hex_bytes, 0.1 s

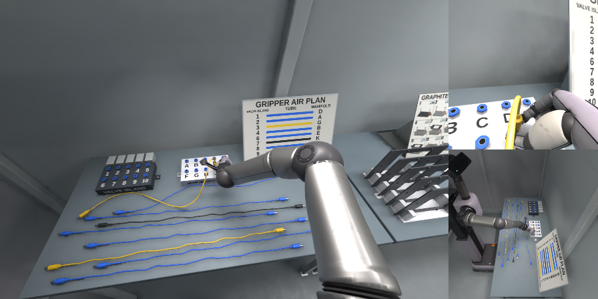R -37 613 497, -52 78 36, 56 -2 83, 2, tips 14 29 104, 13 50 106, 5 38 53, -8 36 47. Base. Camera 676, 0 72 70, 100 0 0

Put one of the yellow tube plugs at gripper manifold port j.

81F8027CF808772803F5C7F37E480080081B800800800800800800800800800800
